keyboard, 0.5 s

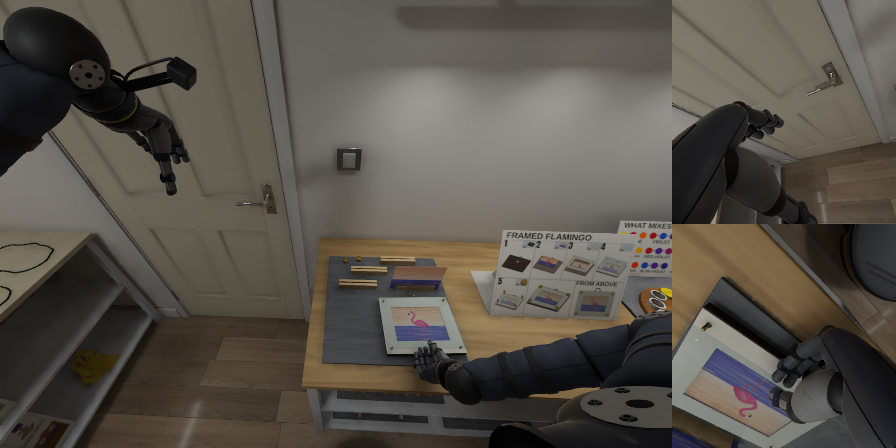R 275 753 308, -1 38 93, 0 93 -38, 5, tips 16 40 124, 22 58 125, 5 60 125, -12 59 121, -28 61 109. L -295 236 412, 0 100 0, 28 0 -96, 96, tips 15 12 123, 21 -106 124, 4 -106 125, -13 -107 122, -28 -104 102. Base. Camera 816, 0 66 75, 100 0 0

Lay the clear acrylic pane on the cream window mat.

R> f14 s9 k7 x1 index 0 -1 -1
